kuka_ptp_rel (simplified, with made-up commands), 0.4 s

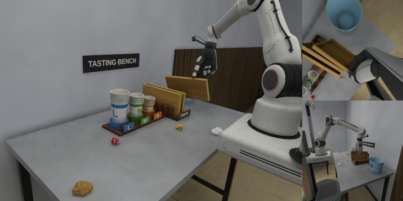R joints 40 31 83 -15 95 16, 539 -250 1038, -2 83 -55, -1 -55 -83, 1, tips 22 60 175, 34 83 178, 9 82 177, -14 61 79, -31 59 72. Torso joints 559. Base. Camera -41 828 1271, 61 -73 -31, -75 -65 7

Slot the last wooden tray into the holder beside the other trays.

PTP_REL {A1 -0.66, A2 15.43, A3 -21.80, A4 0.51, A5 22.64, A6 -7.19}
GRIP(0.0)
